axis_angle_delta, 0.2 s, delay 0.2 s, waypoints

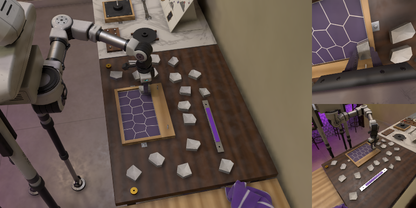R 604 230 42, 0 -1 -100, -11 99 -1, 34. Base. Camera 574 -752 1154, 5 62 -78, 100 -8 0

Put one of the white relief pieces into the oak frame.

position: 0.1 0.0 -0.7; rotation: 0.13 -0.07 0.99 0.9; gripper: 7.1
base: 0.0 0.0 0.0
